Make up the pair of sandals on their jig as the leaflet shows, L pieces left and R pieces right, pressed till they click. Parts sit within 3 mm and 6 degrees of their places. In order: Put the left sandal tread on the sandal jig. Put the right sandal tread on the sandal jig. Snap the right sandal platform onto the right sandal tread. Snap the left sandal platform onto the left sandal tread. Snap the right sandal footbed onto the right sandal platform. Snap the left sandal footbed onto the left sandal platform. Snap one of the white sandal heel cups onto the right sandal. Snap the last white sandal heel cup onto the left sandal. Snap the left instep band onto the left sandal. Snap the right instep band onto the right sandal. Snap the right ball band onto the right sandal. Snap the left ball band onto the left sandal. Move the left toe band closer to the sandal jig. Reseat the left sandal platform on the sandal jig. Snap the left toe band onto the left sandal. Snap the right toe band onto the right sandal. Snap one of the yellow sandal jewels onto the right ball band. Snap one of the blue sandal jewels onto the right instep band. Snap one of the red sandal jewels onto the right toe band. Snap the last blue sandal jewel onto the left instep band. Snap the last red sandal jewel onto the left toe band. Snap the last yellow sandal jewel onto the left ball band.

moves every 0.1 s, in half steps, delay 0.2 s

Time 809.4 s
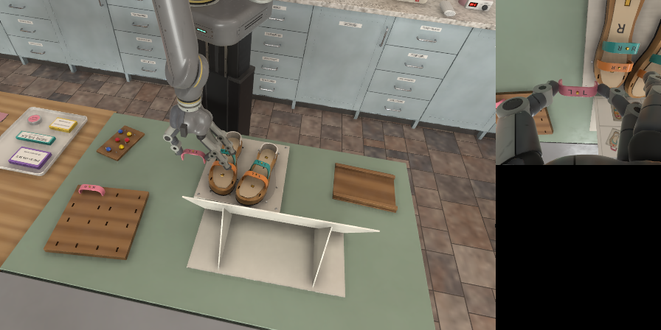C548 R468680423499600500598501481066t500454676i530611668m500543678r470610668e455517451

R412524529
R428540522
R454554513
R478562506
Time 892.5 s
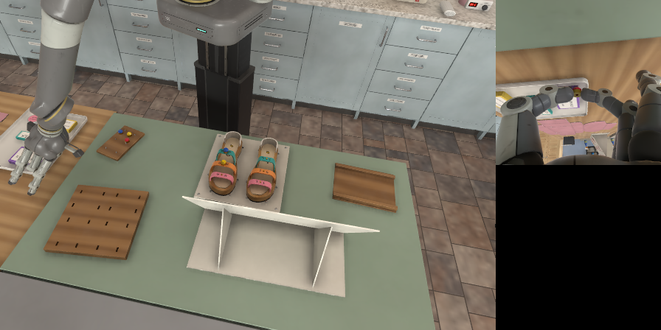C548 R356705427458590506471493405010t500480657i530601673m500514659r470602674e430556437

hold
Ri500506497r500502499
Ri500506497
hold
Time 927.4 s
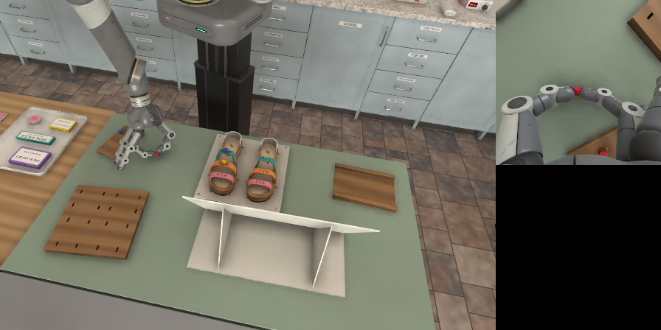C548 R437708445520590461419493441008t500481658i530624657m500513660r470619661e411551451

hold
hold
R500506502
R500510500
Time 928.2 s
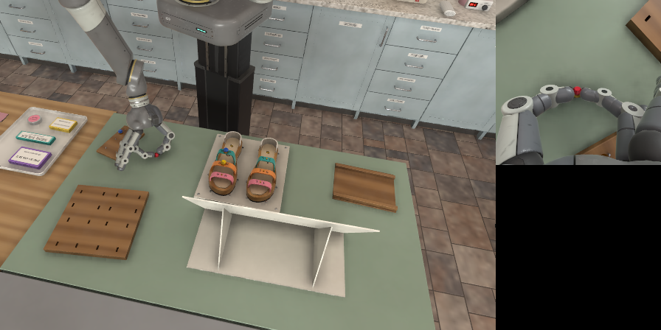C548 R437710444522589460420493441008t500481658i530624657m500513660r470619661e409553451

hold
Rt500502499m500496498r500501499
Rt500501500m500499500r500501500
Rt500498500m500502500r500499500
Rt500497500m500503500r500499501
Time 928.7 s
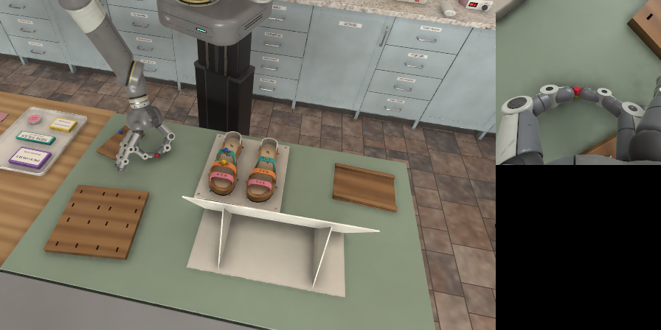C548 R437711444522589460420493441009t500481658i530624657m500513660r470620661e409554451

Rt500495500m500505500
Rt500492500m500510500r500502499
Rt500494500m500509500r500504497
Rt500497500r500504497
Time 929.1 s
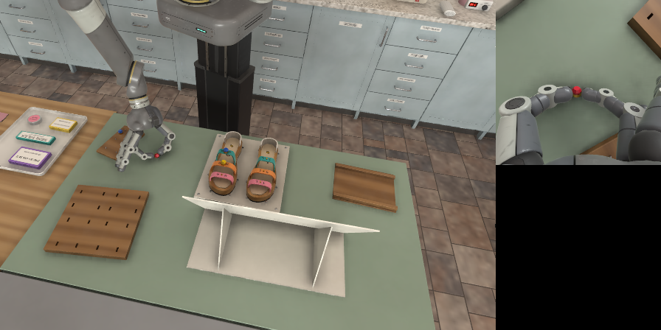C548 R437711444522589460420493441016t500478658i530624657m500517660r470619661e409554451

Rt500499500r500504497
hold
hold
hold
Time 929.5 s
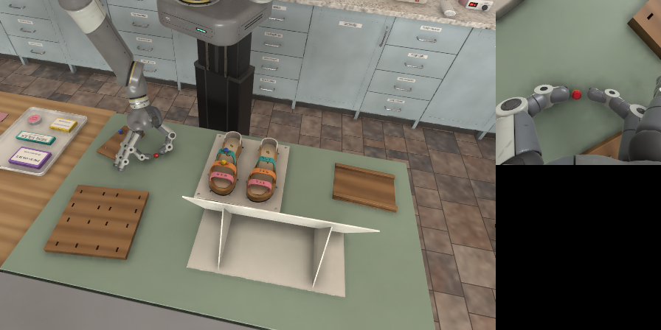C548 R437711444522589460420493441028t500473658i530624657m500524660r470624657e409554451

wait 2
R500478500e507476504
R500456502502500500500e522448504
R500452502516496510500e559426492
R500462500531492519500e597418475
R500476498538490522500e620432463
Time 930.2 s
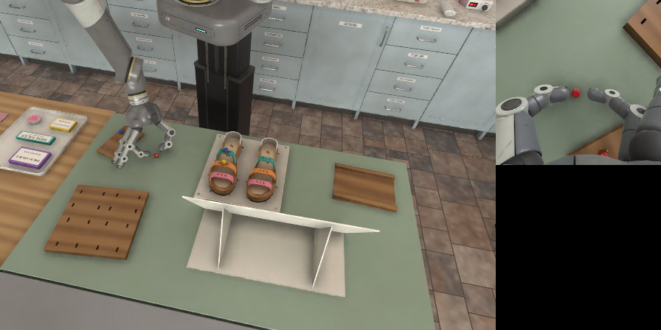C548 R437705445521590462420494441028t500473658i530624657m500524660r470624657e416544451

R500492500542488525500e623458460
R500508500538490524500e604488460
R500520500529494520500e579512461
R500516500516498511500e548514473
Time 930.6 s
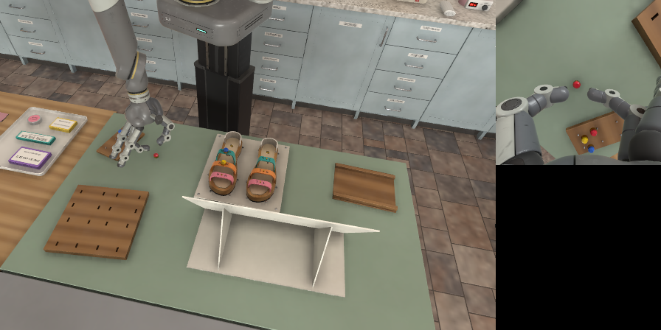C548 R437701445509599486425498434028t500473658i530624657m500524660r470624657e434534445

R500506500e523506488
R498500500502498502500e511502496
Re504500499
hold
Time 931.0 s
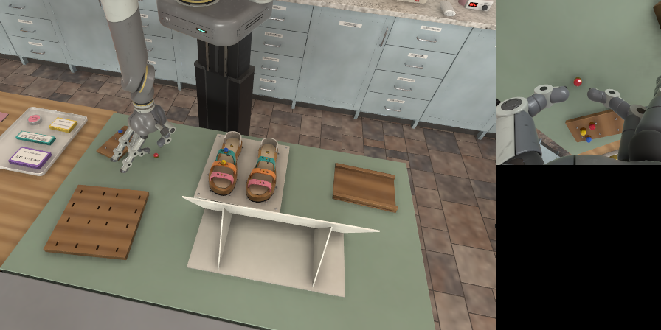C548 R436704446500600500426500432028t500473658i530624657m500524660r470624657e445536439

hold
R500520500
R500538498
R500538498
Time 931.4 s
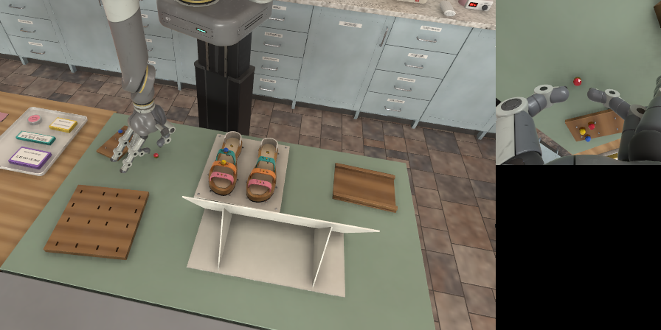C548 R436704446500600500427500432028t500473658i530624657m500524660r470624657e445538438

R500528500
R500514502
hold
hold
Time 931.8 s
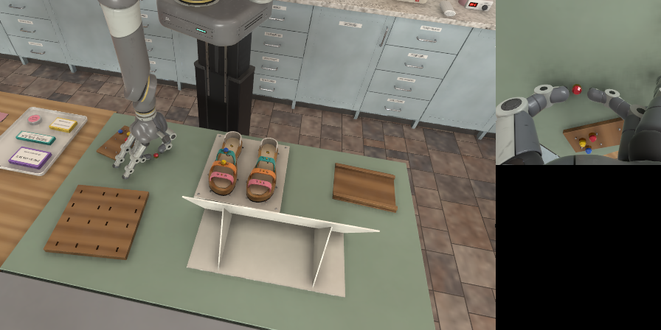C548 R437712446500600500427500432028t500473658i530624657m500524660r470624657e446545435

hold
Rt500505500m500496500
Rt500506500m500495500
R502498500m500495500
Rt500504500m500495500
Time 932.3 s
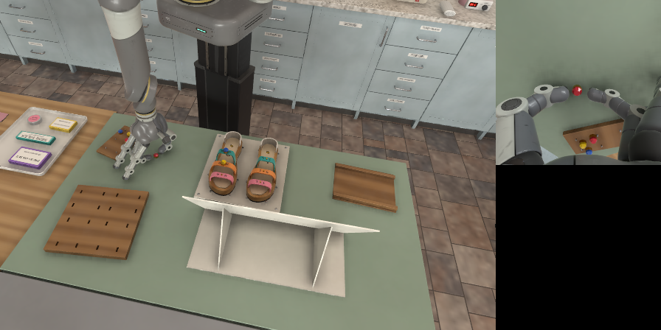C548 R436712445500600500427500432027t500474658i530624657m500524660r470624657e446545435

Rm500495500
Rt500503500m500495500
Rt500503500m500495500
Rt500504500m500495500
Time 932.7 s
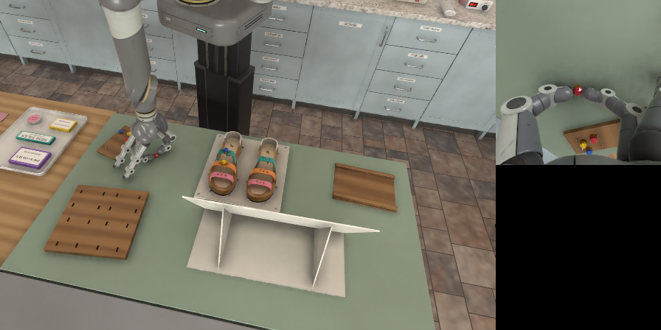C548 R437711446500600500427500432014t500479658i530624657m500517660r470624657e446544435

Rt500504500m500495500
Rt500500499m500499499
Rt500501498i500498501m500496497r500498501
Rt500503497i500493505m500494496r500494505
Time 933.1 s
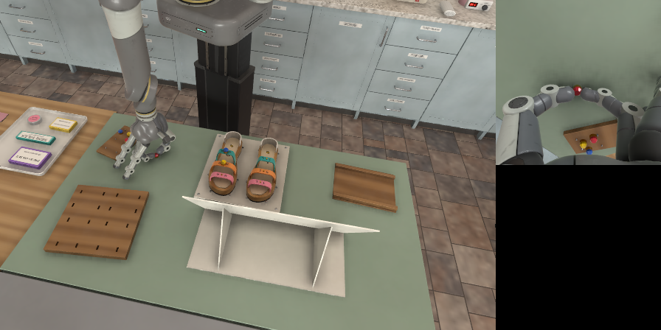C548 R437711446500600500427500432008t500482659i530624657m500513661r470624657e446544435

Rt500505497i500492506m500492496r500493506
Ri500492506m500493496r500492506
Ri500493505m500492496r500492506
Ri500492505r500492506
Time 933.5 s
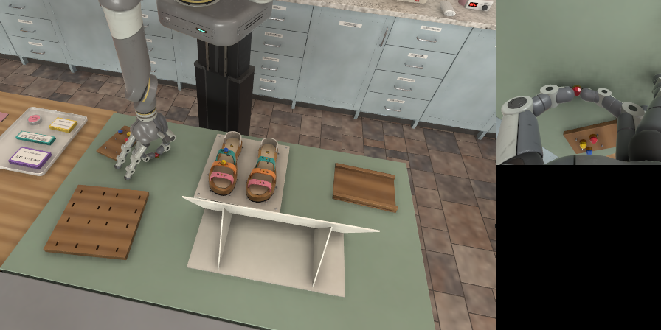C548 R437711445500600500427500432008t500481658i530618662m500513660r470619662e446544435

Ri500492505r500492505
R500496500i500493504r500492505
R500482500i500494504r500492505
R505468495500504498500i500495503r500492505
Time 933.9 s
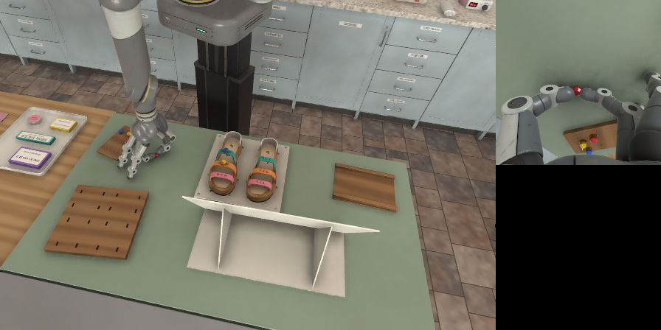C548 R437711445500600500427500432008t500481658i530609668m500513660r470610668e447544435

R522462474500514498500i500495503r500492505
R539462449500524500500i500495503
R554466427500532500500
R563472421502538500500i500495503r500499500
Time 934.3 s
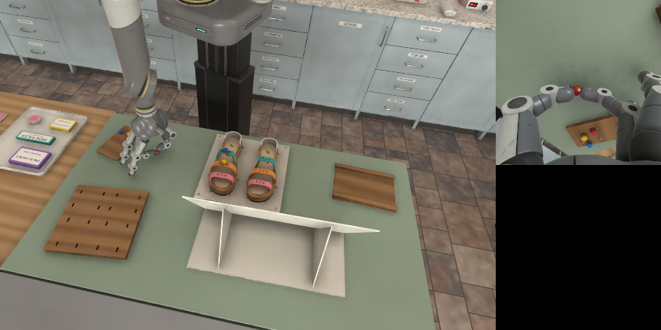C548 R440704441500600500422500437008t500481658i530603671m500513660r470600674e447535439

R571474423500540500500
R578474430500542500500i500495503
R587474442500542500500r500498501
R595474456500540500500
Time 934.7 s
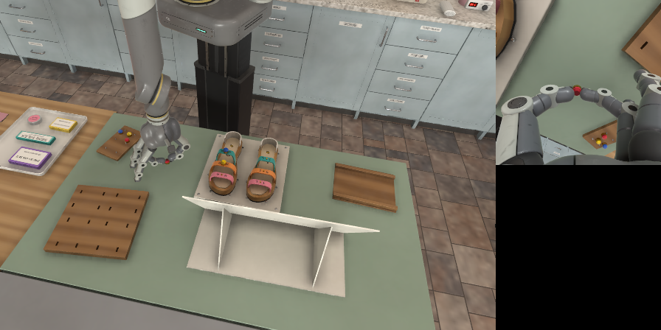C548 R452698426500600500409500459008t500481658i530598674m500513660r470598675e454531440

R601474474500540500500
R603476485498540500500e579484514
R598482490498536500500e575492513
R587488493500532500500
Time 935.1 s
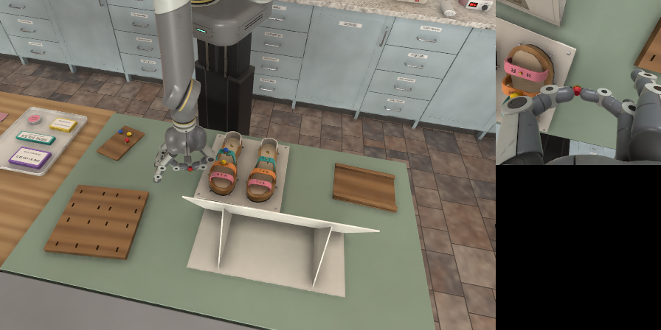C548 R476692416500600501400500495008t500481658i530595676m500513660r470596676e476527442

R564500497500522500500
R537510497500512500500
R515510499500506498500
hold
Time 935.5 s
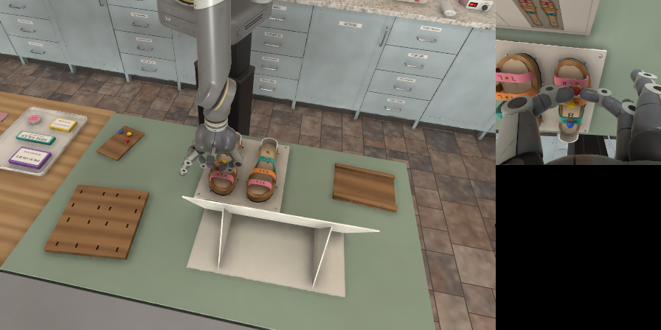C548 R493690414499600500401499517008t500481658i530595676m500513660r470596676e489527443

hold
hold
R500504500
R498508500500502500500
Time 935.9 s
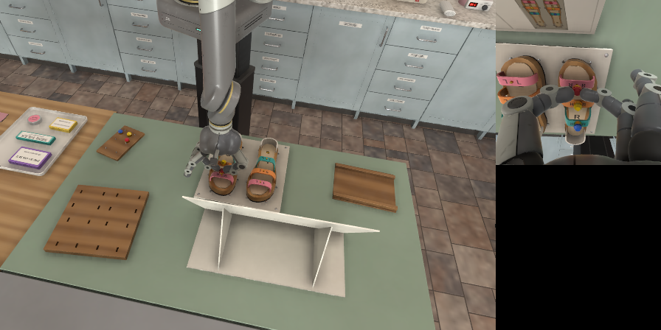C548 R494691414500600500402500518008t500481658i530595676m500513660r470596676e488528443

R498510500
R500510498
R500512500
R500516502
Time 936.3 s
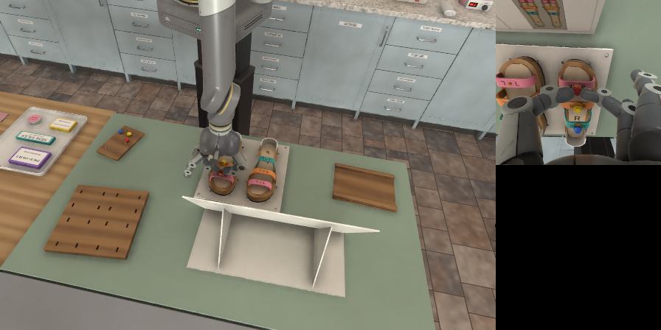C548 R494693414500600501402500519008t500481658i530595676m500513660r470596676e489530442

R500516500
R500518500
hold
hold
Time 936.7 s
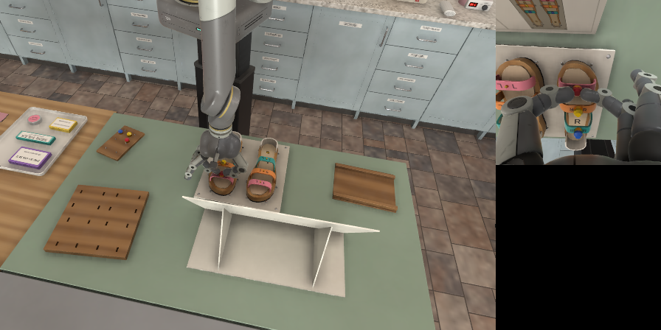C548 R494695414500600500402500519009t500481657i530595676m500513659r470596676e489531441

R498508502
R498502502
R500502500
R500502500
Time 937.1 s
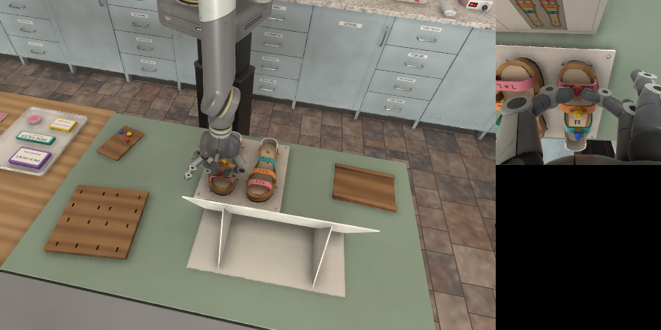C548 R494695414500600500402500519009t500481657i530595676m500513659r470596676e489531441

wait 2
Rt500503499m500496498
Rt500499500m500499500
R500502500t500498500m500501500
Rt500497500m500503500
Rt500495500m500505500
Rt500492500i500509496m500511500r500508496
Rt500494500i500517491m500509500r500517490
